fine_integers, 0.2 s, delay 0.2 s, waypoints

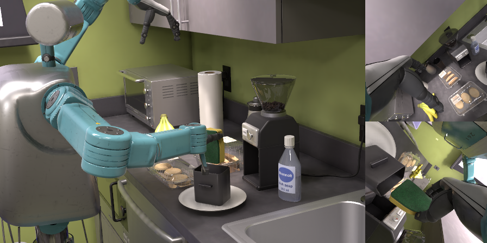R 437 -245 211, 90 41 -17, -42 90 -5, 40, tips 15 15 125, 21 70 126, 4 68 126. L 409 29 466, 0 0 -100, -100 0 0, 96, tips 15 12 123, 21 -106 124, 4 -106 125. Camera -180 -1536 632, 37 89 -26, 92 -40 -5
43702,-24494,21114,-4153,17027,2790,3965,1472,1451,12493,2133,7015,12570,360,6818,12561,40867,2894,46648,22214,-22212,-2,9600,1518,1197,12310,2119,-10565,12424,407,-10619,12530

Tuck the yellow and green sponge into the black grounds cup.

43935,-23922,20511,-3318,16549,2929,2431,1485,2132,12451,2117,6600,12575,370,6579,12483,40879,2907,46638,22214,-22216,-1,9600,1518,1197,12310,2119,-10565,12424,407,-10619,12530
